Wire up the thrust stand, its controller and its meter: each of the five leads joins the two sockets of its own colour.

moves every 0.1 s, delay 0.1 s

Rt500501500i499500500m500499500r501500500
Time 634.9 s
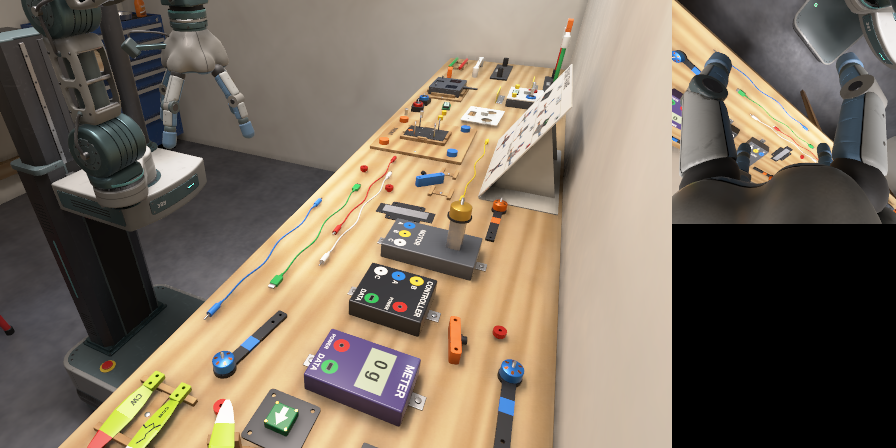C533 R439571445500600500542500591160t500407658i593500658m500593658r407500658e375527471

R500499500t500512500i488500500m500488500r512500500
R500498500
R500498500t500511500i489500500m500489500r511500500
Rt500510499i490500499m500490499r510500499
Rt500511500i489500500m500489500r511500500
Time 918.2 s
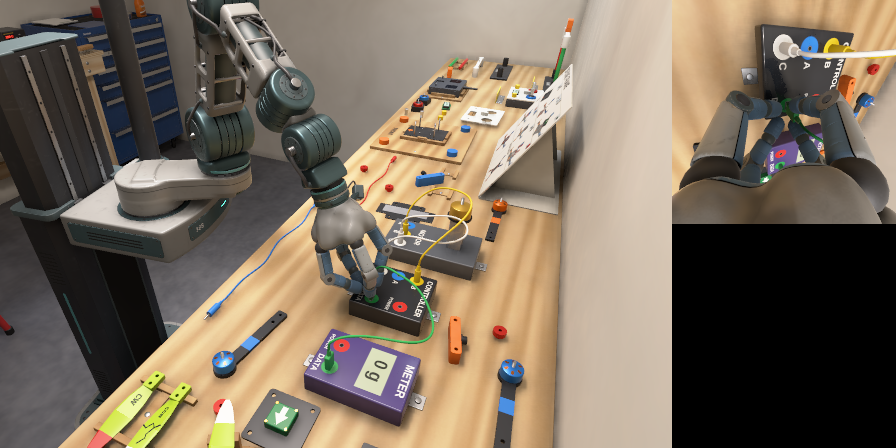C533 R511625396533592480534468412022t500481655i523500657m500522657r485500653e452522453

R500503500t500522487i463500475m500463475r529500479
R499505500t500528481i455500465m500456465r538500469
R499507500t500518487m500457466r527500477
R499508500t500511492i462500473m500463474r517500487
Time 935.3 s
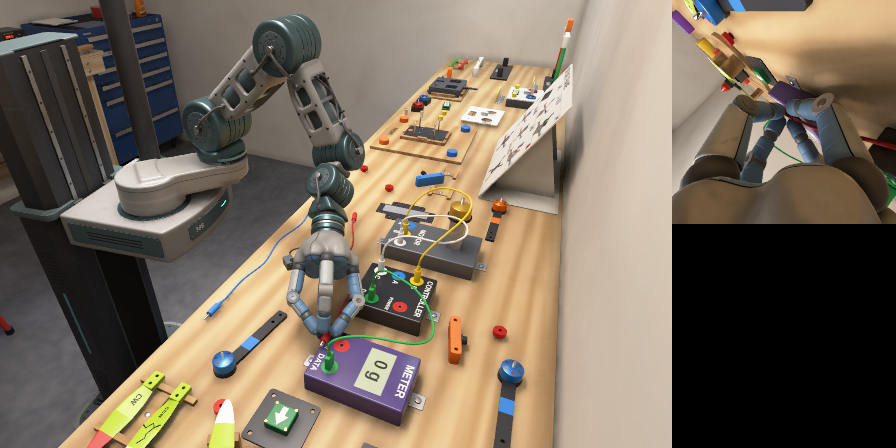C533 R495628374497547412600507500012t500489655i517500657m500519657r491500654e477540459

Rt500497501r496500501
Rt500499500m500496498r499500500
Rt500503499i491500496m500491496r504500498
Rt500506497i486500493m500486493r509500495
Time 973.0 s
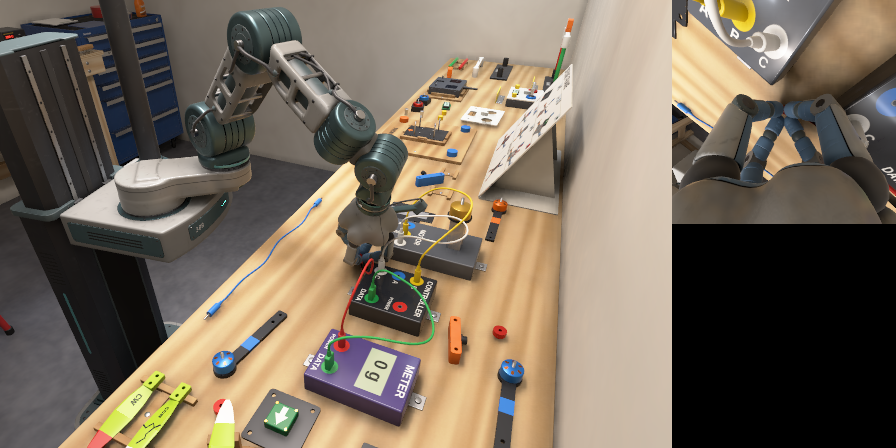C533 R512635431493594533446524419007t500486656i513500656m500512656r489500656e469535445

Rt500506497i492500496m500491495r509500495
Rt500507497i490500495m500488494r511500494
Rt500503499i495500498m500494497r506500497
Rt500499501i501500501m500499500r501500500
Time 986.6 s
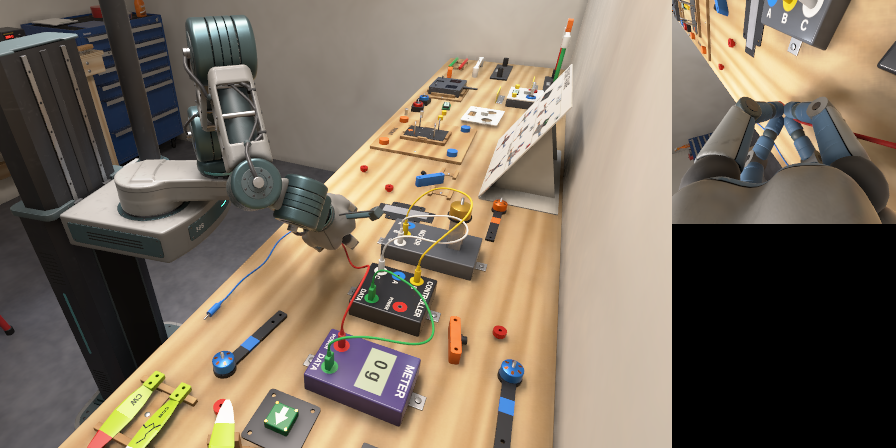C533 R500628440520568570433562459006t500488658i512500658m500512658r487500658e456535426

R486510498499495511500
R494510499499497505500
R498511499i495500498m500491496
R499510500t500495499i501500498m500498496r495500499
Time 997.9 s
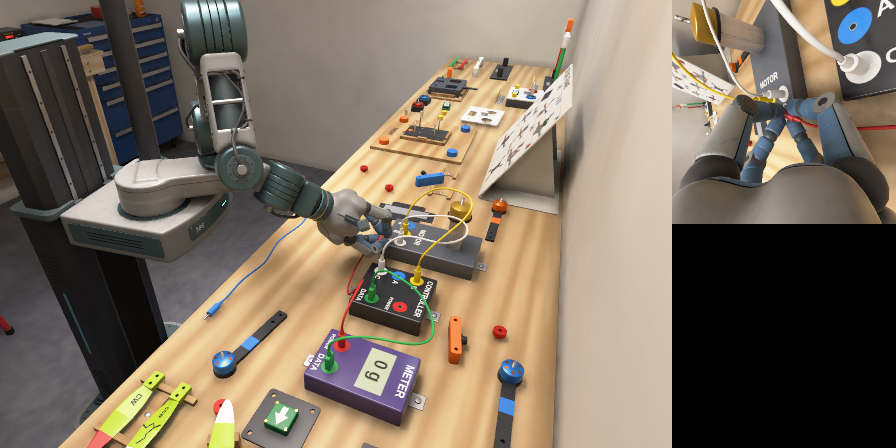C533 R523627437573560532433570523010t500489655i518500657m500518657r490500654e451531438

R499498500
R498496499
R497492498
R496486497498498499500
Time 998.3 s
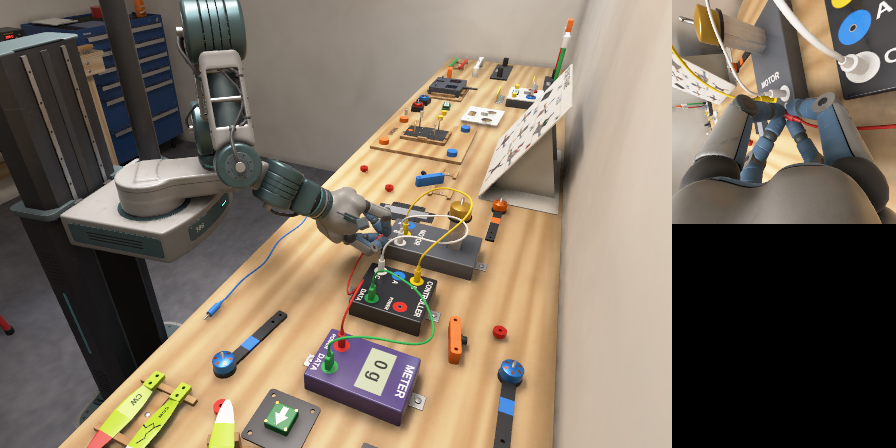C533 R522626437573560532433570523010t500489655i518500657m500518657r490500654e450531439

R493478495490490496500e492493514
R491470491482482492500
R491466485475475489500
R493466477470470486500
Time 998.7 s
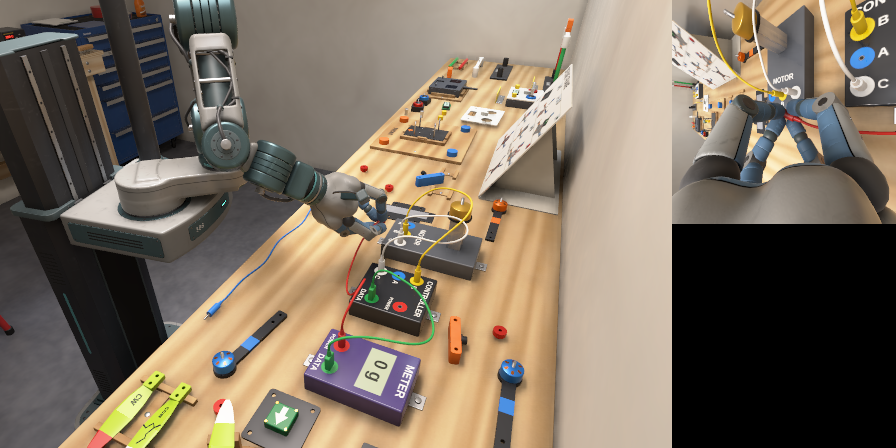C533 R519615434572560534437577496010t500489655i518500657m500518657r490500654e447527444

R496469470468467484500
R498474465469467484500
R500480460470467483500
R501484457470467482500
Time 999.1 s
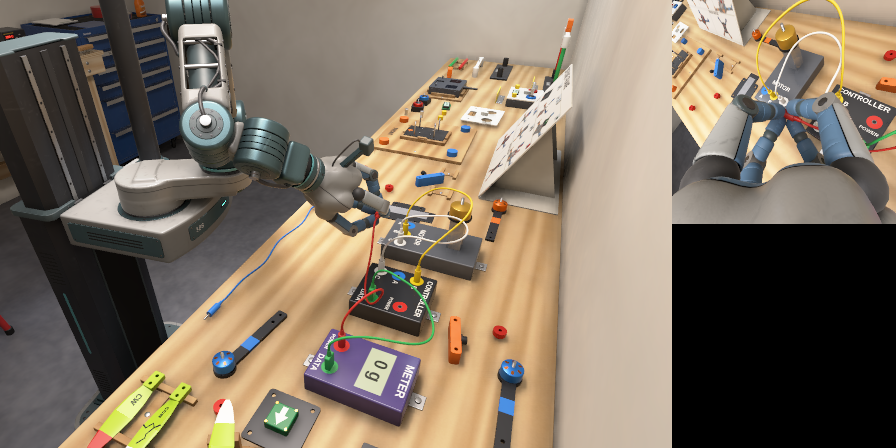C533 R517601418567562540479568430010t500489655i518500657m500518657r490500654e446528436

R503489455470467482500e505512454
R504494455471467481500e504510447
R504500454472466480500e502511443
R503505454472466480500e499512443
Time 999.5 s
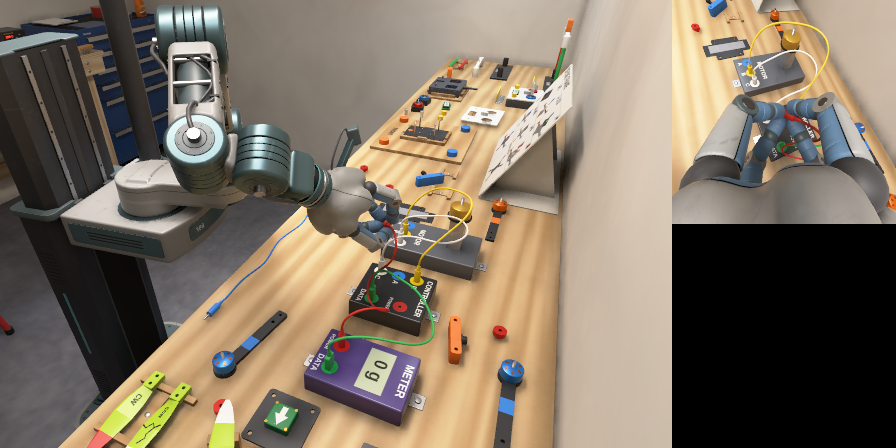C533 R518598398563563546535529411010t500489655i518500657m500518657r491500654e447533414

R503511458472467479500e498514445
R503518462473467478500e497519449
R502528472473467478500e497518457
R501536484474467478500e500518469
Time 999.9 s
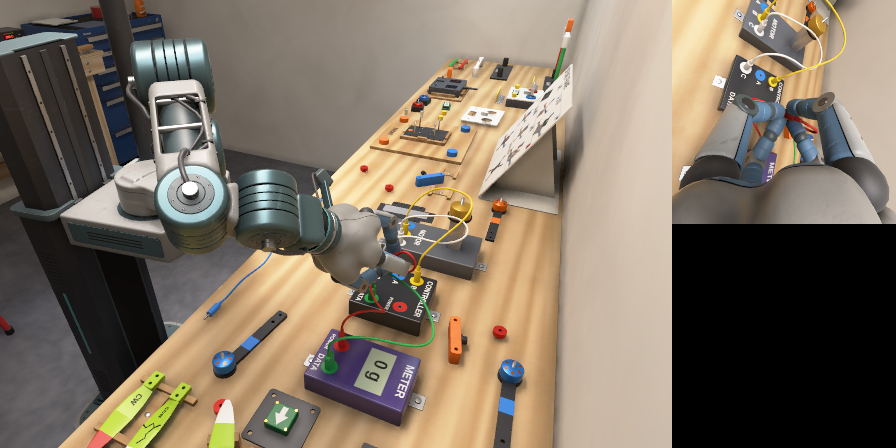C533 R519605384559564550573485434010t500489655i518500657m500518657r491500654e447538396

R501536496477470480500
R503532503481476483500
R505521508488485490500
R508511509494494496500
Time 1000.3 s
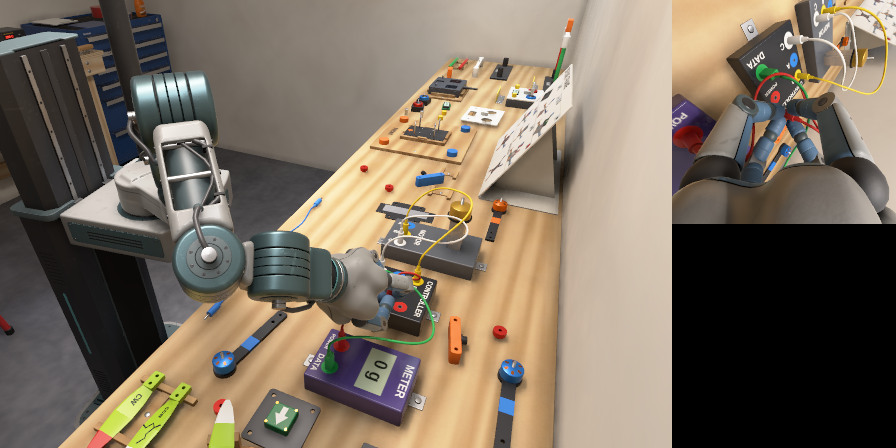C533 R520620383555564554582447479010t500489655i518500657m500518657r491500654e449546387

R510505510
R510503510
R508502508500500500500
R506501506
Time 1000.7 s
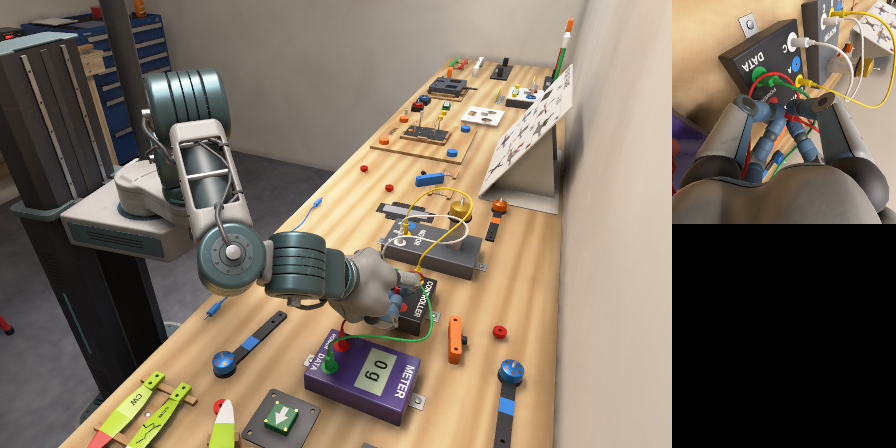C533 R524622386555564553582446481010t500489655i518500657m500518657r491500654e452546389

hold
hold
hold
hold
R500502500500500499500
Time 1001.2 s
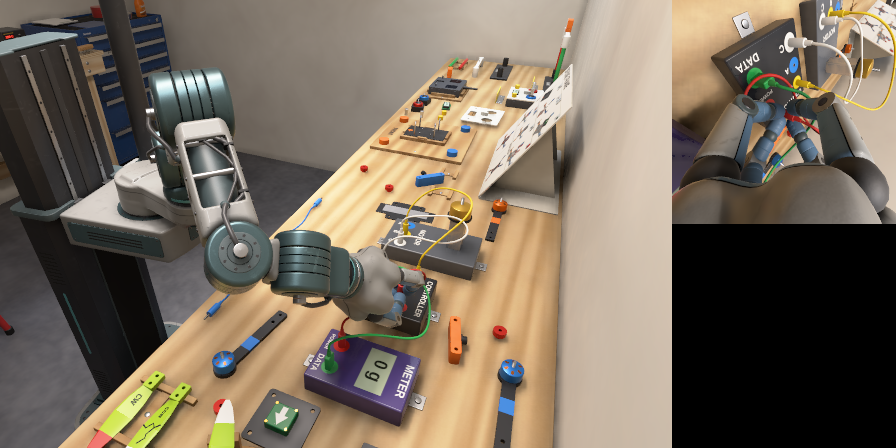C533 R525622387555564553582446481010t500489655i518500657m500518657r491500654e453546390

R500504500500500498500
R500506500499500498500
R500507500499500497500
R501506500
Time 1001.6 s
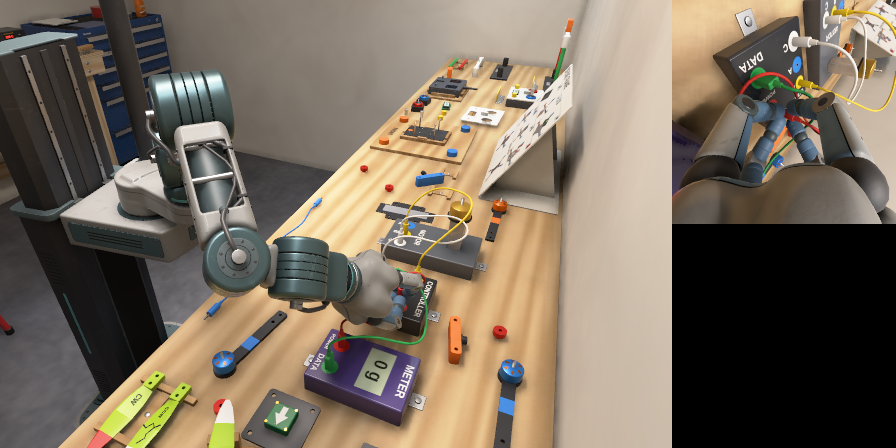C533 R525624387557563553580443481010t500489655i518500657m500518657r491500654e453546390

R500505500
R500504500
R500503500
R500503500
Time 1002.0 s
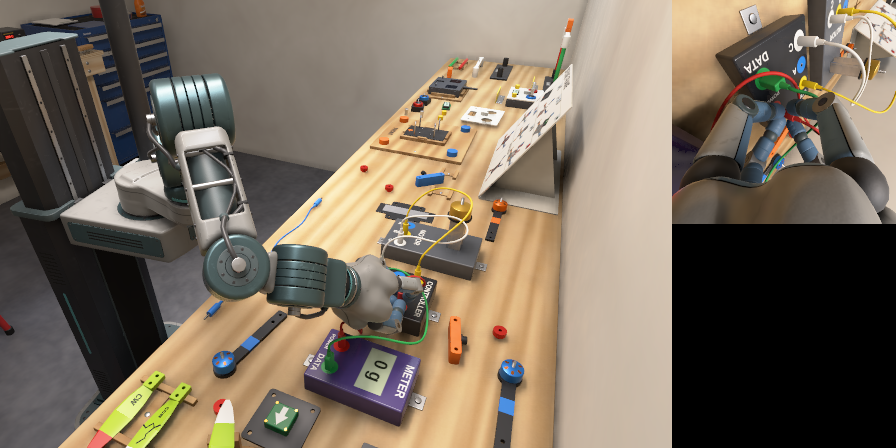C533 R525626387557563553580442482010t500489655i518500657m500518657r491500654e453547389

hold
hold
hold
R500501500498500501500t500511494i475500486m500475486r517500489
R499501500496500504500t500520486i462500472m500462472r530500476
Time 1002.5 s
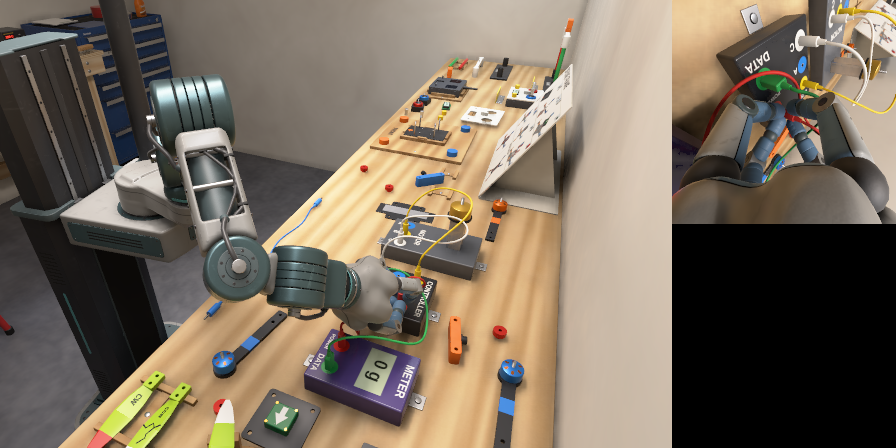C533 R525626387558562553580442482010t500489654i518500657m500518657r491500654e453548389

R499499501493501507500t500525481i456500463m500456463r536500468
R500499500491501510500t500524482
R500498500490500511500t500523483
R500498500490500512500
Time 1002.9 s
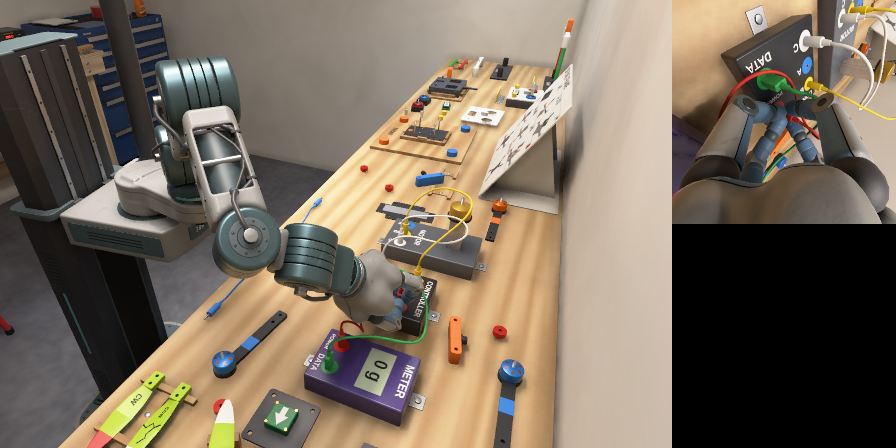C533 R525626387552572546584448487006t500491653i516500656m500516656r493500653e455542395

R500498500491500511500
R499498499492501509500
R498499498495501506500
R498499498497500503500
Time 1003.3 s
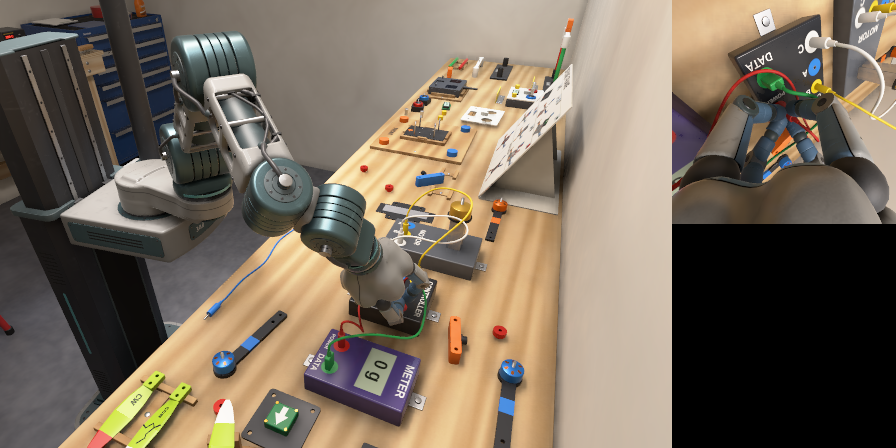C533 R525625387539585535592461493006t500491653i516500656m500516656r493500653e458536405

hold
R499501498
R499502498
R499504498
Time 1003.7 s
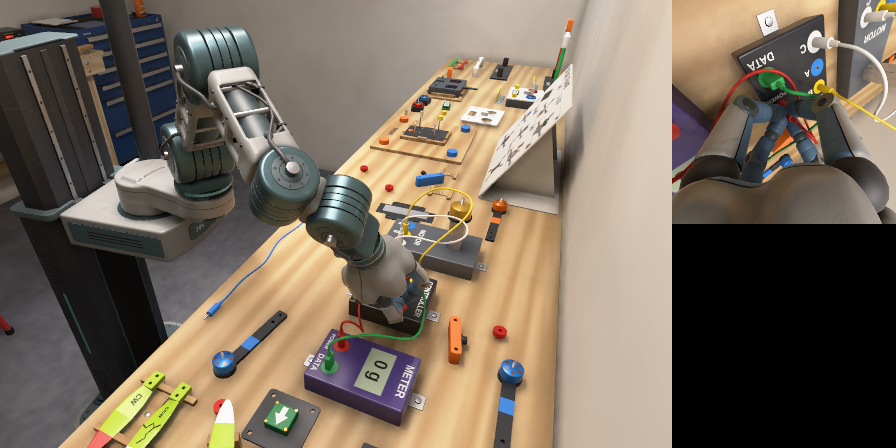C533 R525625387538586534592462494006t500491653i516500656m500516656r493500652e458536406

R498506498
R498508498
R499509499
R499511499
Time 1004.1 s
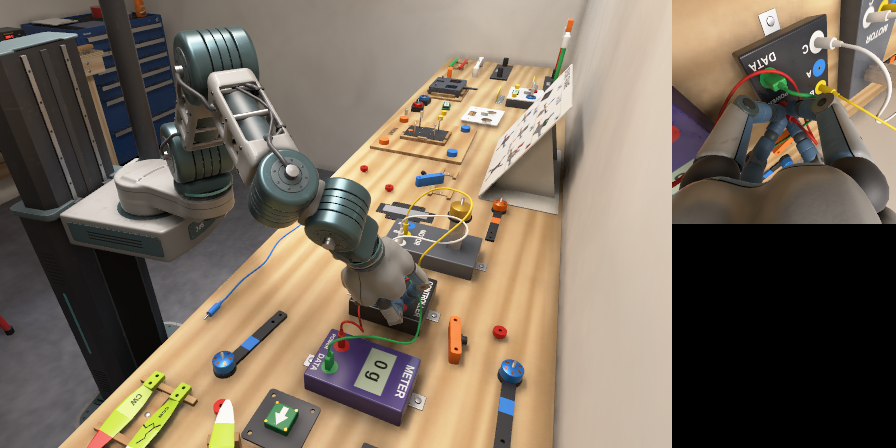C533 R525627387538586534592461494006t500491653i516500656m500516656r493500652e459537405

R499509499
R498509498
hold
R498509498500501502500
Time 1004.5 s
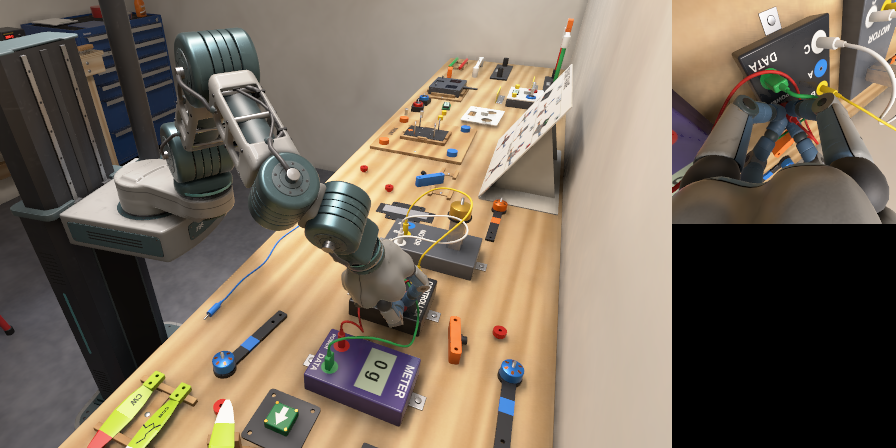C533 R525627387539585534592461494006t500491653i516500656m500516656r493500652e459537405

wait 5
R498507498t500521485i460500467m500459467r531500473
R498505498t500517489i466500475m500466475r525500480
R498503498t500512493i473500482m500473482r519500487
R498501499t500507497i480500489m500480489r511500493
Rt500502500i488500494m500488494r504500498
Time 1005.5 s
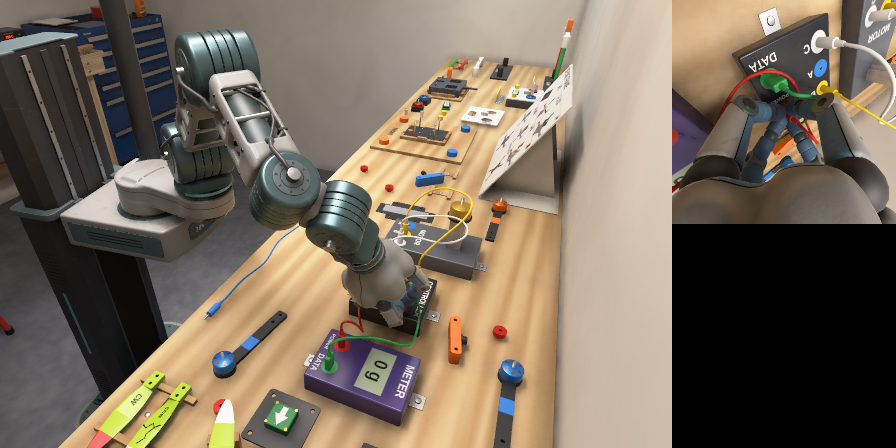C533 R525627387538586534592462493008t500490654i517500656m500517656r493500653e459537405

hold
R499501499
Rt500504498
hold
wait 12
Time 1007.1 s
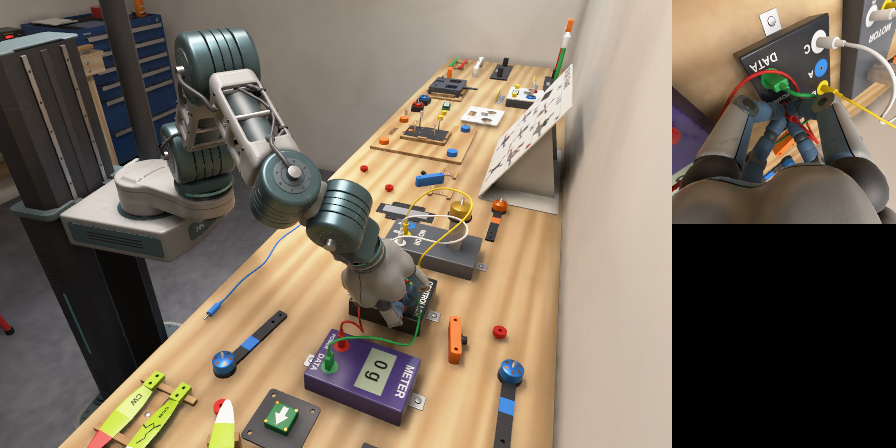C533 R525627387538586534592462493010t500489655i517500657m500518657r491500654e459537406

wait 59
Rt500501499i490500495m500489495r503500498
Rt500495501i497500498m500497498r495500501
Rt500491502i503500500m500503500r488500503
Rt500491502i504500500m500504500r488500503
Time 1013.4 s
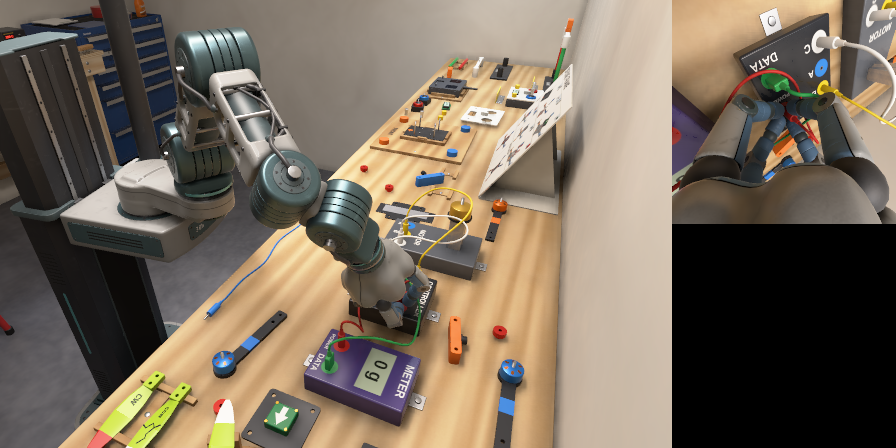C533 R525627387538586534592462493013t500487655i518500657m500518657r489500654e459537406

Rt500490503i504500501m500504501
Rt500490504r492500503
Rt500490504i502500501r492500503
Rt500489504m500500499r492500503
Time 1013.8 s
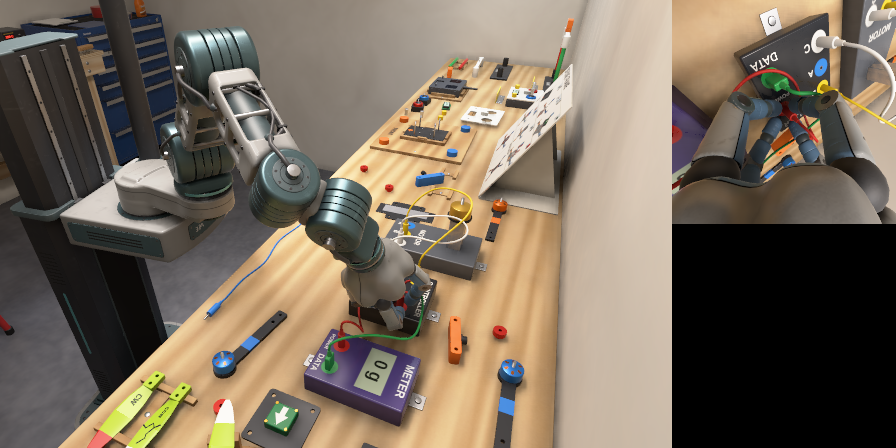C533 R525627387538586534592462493020t500483655i522500658m500522658r482500656e458536406

R499502500t500489504m500499500r492500503
R499501500t500488504i501500500r492500503
R498500499t500488504r499500501
R498499499t500488504r502500500
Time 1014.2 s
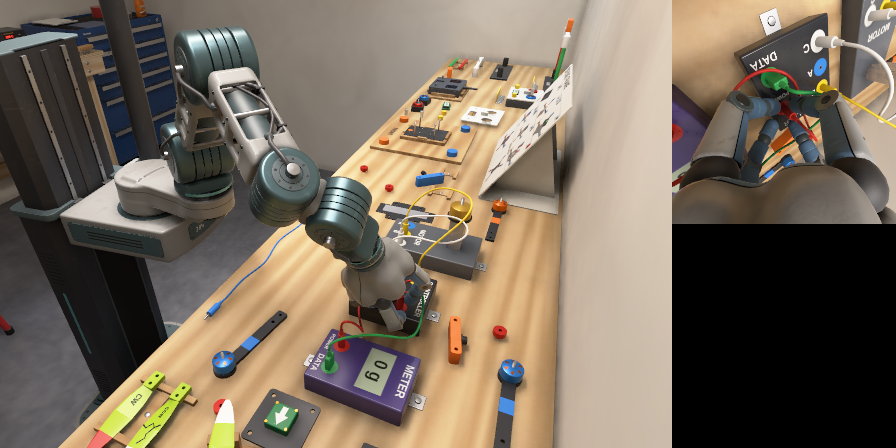C533 R525626387538586534592462493023t500480656i523500658m500522658r475500658e458536406

R496497497i500500499r503500499
R494495495i499500500
R492490492
R491485490t500503499
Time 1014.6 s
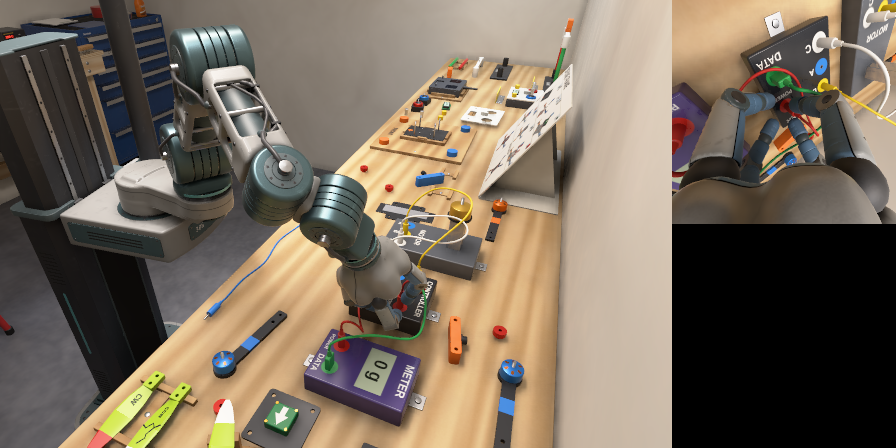C533 R523624385537586534592463493033t500470660i523500657m500522658r477500658e457536405

R488477489499500500500t500507498
R485470490497499501500t500504498i504500500m500504500r497500500
R480462495491498504500
R473457501485497508500r497500500
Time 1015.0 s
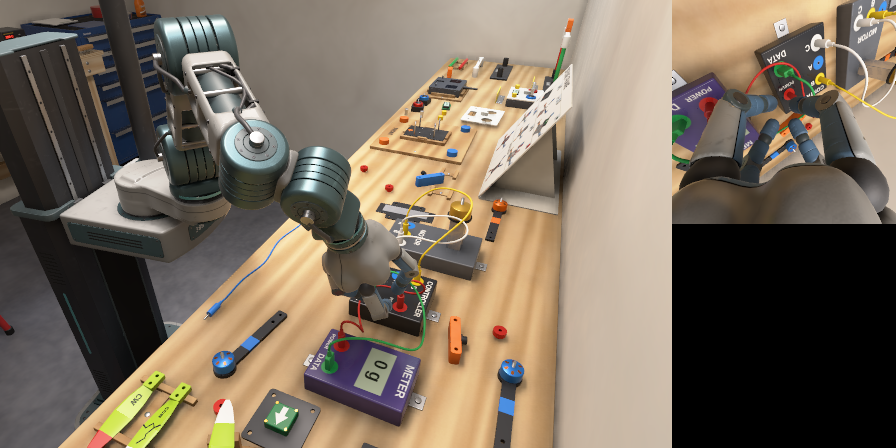C533 R515611380535589528593464497031t500474658i524500658m500524658r476500658e451530409

R463463511480496511500
R454475518477495513500
R447487524475494515500
R443496527475494516500
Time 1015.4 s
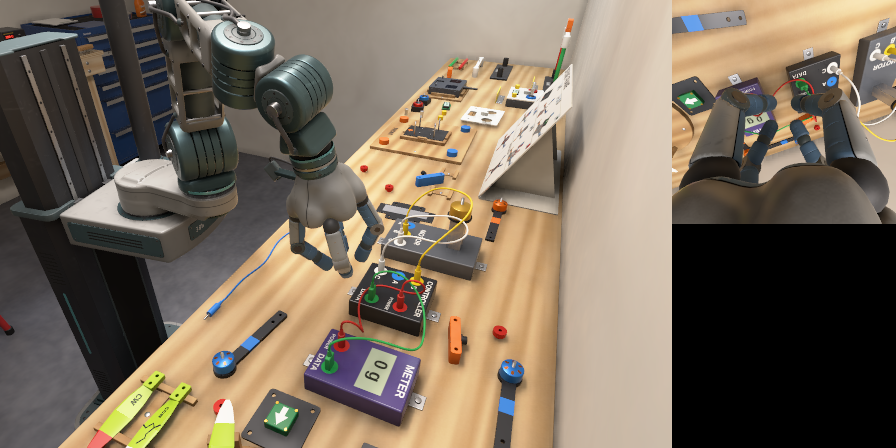C533 R496599386518598499598482512033t500474658i526500658m500526658r474500658e441518441

R441505527476495517500
R441511526476495519500
R444520525476496521500
R448528523477496521500e491503537
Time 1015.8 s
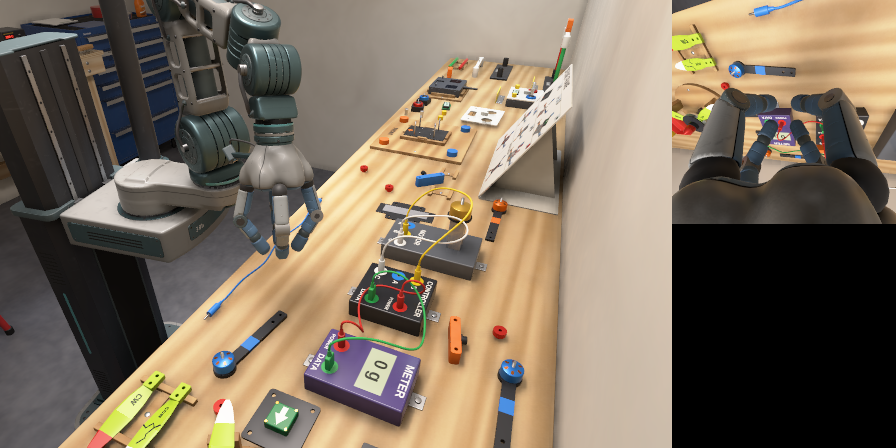C533 R474603395499595470598507520033t500474658i526500658m500526658r474500658e431518463

R459530516481496518500e510498528
R472529511485497515500e530495519
R479529508487498513500e539497510
R481529508489498512500e538503502
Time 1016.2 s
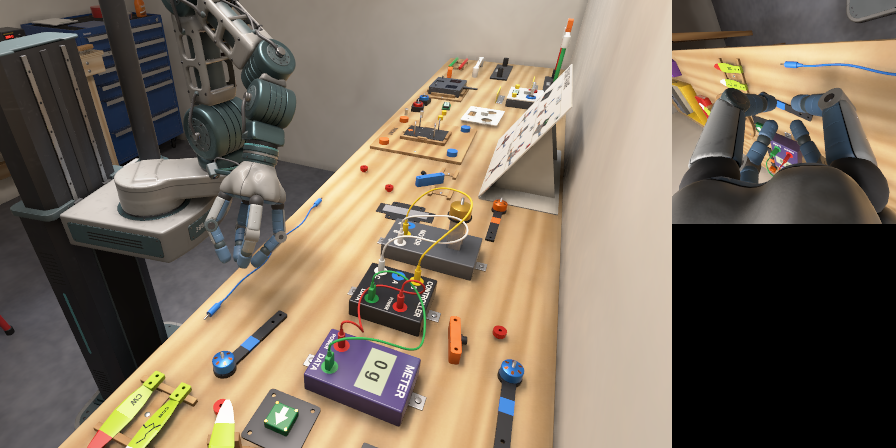C533 R457617401479581445591537519033t500474658i526500658m500526658r474500658e438518477

R484527506490498510500e536508496
R488523504492499508500e533511493
R494513503495499505500e520508495
R498504501e507504498
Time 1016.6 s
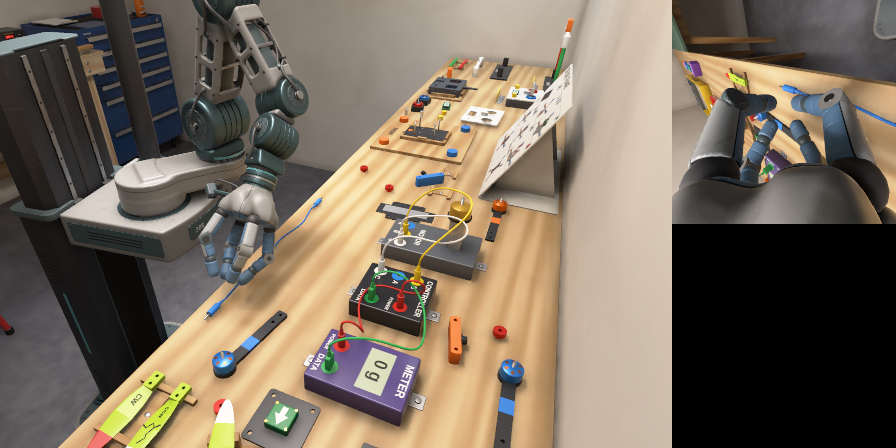C533 R452625403471571436586549516033t500474658i526500658m500526658r474500658e449521475

hold
hold
R496504496t500502499i497500499m500497499r503500499
R491508491t500505498i493500497m500492497r507500497e503504492
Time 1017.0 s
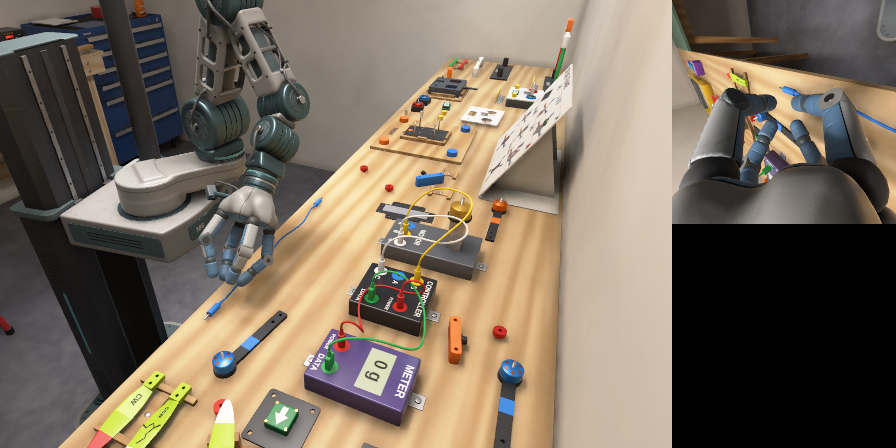C533 R452626403471571435585550516033t500474658i526500658m500526658r474500658e450521475

R488513486501500501500t500503499i497500499m500496499r503500499e504507489
R487515485t500504499i494500498m500494498r506500498e504510486
R489514486500499500500t500499501i502500501m500503501r497500501e504509484
R493512490e502508489
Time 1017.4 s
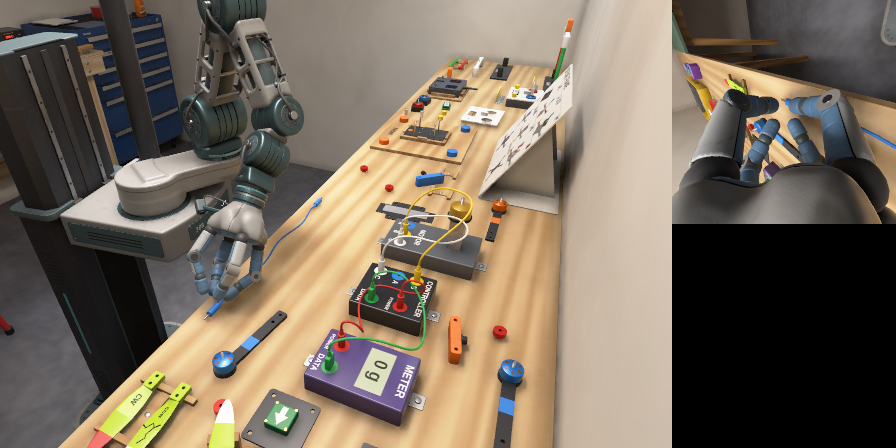C533 R446631397470571436585550516023t500478656i521500656m500520656r480500656e452524470

R497509495e502507494
R499506498t500504500i498500501m500497501r502500501e502505496
R500504499m500497501r508500501e501504499
R500504500t500505500i497500501m500496501r504500501e500503500
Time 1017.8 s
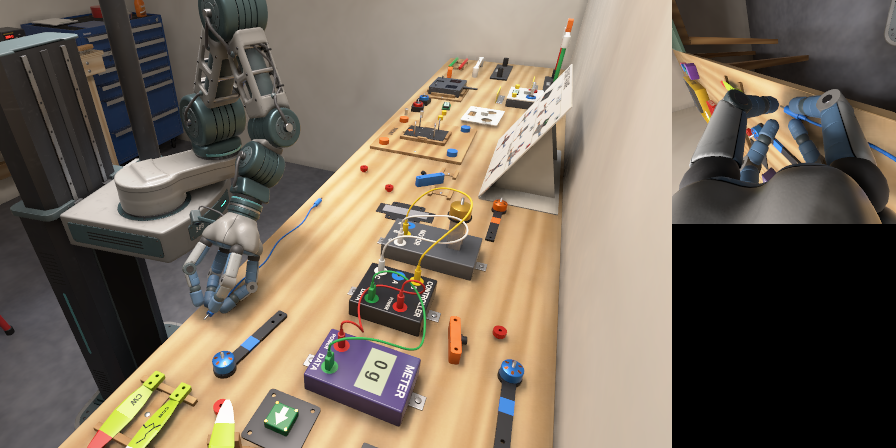C533 R445635395471571436585550517023t500478657i521500656m500521657r477500657e453527466

Rt500504500i502500501m500496501r505500500e500504501
Rt500501500i501500500m500501500r501500499
Rt500503499i496500499m500495498r507500498
Rt500505498i492500497m500492496r510500496
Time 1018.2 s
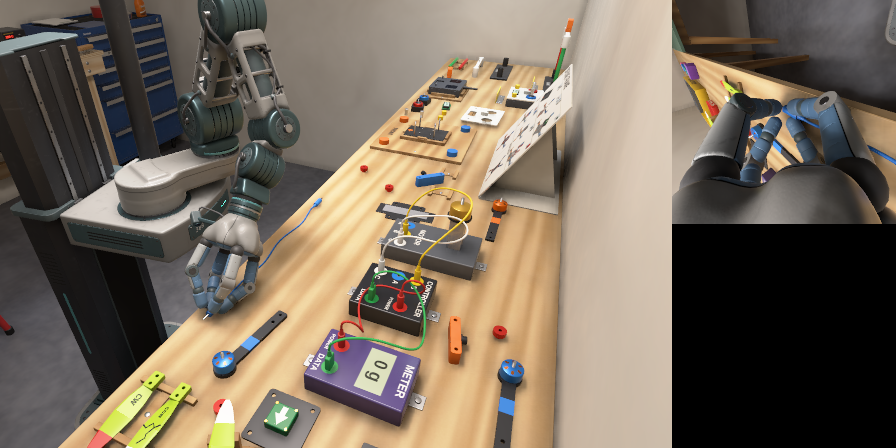C533 R445635395471571435585550517016t500483657i519500656m500518657r483500657e453528467

Ri492500497
Rt500503498m500492496
Rt500502499i492500497m500492496
Rt500499500i496500499m500495498r499500500
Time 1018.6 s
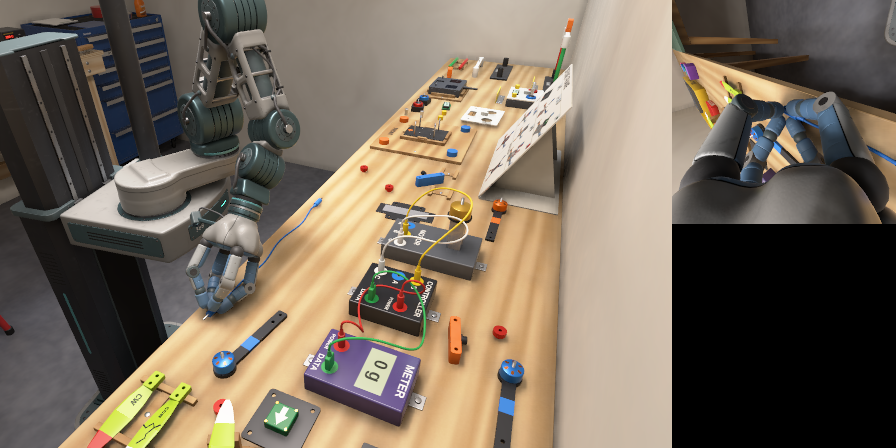C533 R445635395471571436585550517011t500487655i517500656m500516657r490500655e453528467

Rt500499501i497500499m500496499r498500501
hold
Rt500502499i492500497m500492496r503500498
Rm500491496r504500498
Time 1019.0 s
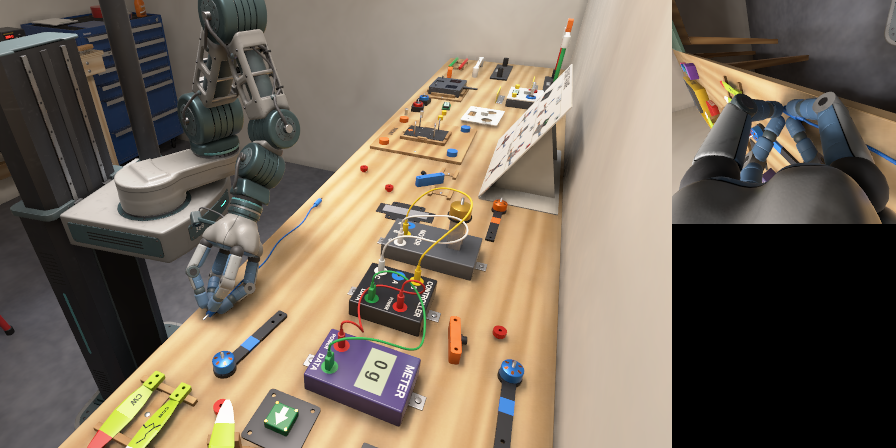C533 R445635395471571435585550517012t500485656i518500656m500517657r489500655e453528467

hold
hold
Rt500499501i497500499m500496498r498500501
hold
hold
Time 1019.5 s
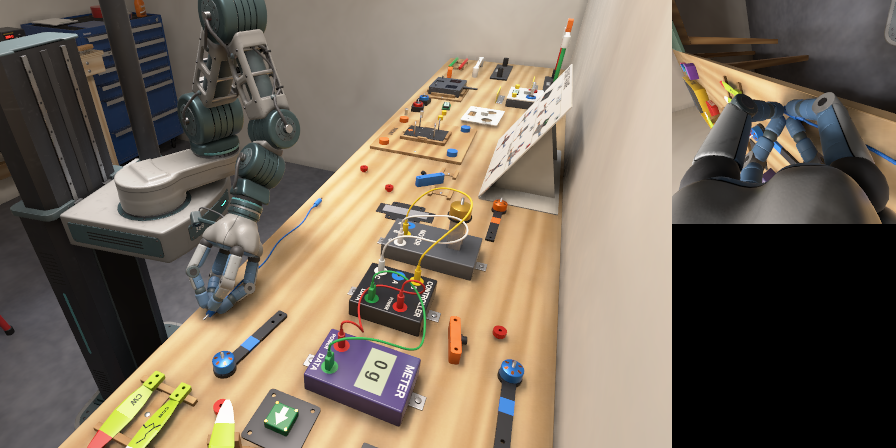C533 R445635395471571436585550517011t500487655i517500657m500516657r490500654e453528467

Rt500502499i492500497m500491497r504500499
Rm500491496r504500498
hold
Ri493500497m500492496r502500499
